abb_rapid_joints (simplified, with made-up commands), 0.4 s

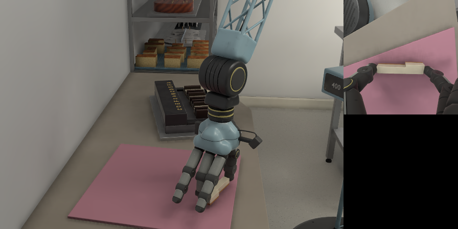R joints 3 38 14 113 -16 29 -9, 664 93 45, 2 2 -100, 85 52 3, 106, tips 0 -66 176, 30 126 156, 0 63 179, -30 127 155. Torso joints 490. Base. Camera 1117 880 610, -36 -85 -39, -92 39 0
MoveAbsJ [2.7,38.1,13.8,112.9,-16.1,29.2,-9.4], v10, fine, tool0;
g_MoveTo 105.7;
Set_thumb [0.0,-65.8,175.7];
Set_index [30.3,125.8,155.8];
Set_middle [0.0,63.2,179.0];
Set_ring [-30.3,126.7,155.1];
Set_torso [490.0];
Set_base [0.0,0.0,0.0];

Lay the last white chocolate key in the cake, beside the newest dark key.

MoveAbsJ [3.4,30.4,12.2,114.9,-10.5,34.0,-1.8], v200, fine, tool0;
g_MoveTo 90.7;
Set_thumb [0.0,-62.4,176.0];
Set_index [30.3,125.9,155.7];
Set_middle [0.0,56.0,179.6];
Set_ring [-30.3,126.7,155.0];
